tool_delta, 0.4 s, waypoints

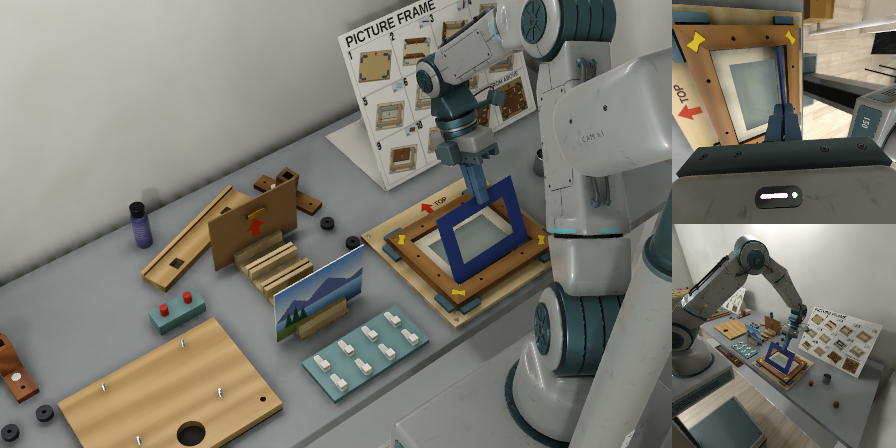R 245 1096 1088, 32 85 -41, 53 -52 -67, 1. Base. Camera 1224, 0 73 68, 100 0 0

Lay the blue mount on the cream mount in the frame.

R502502501500499502499 B500500500
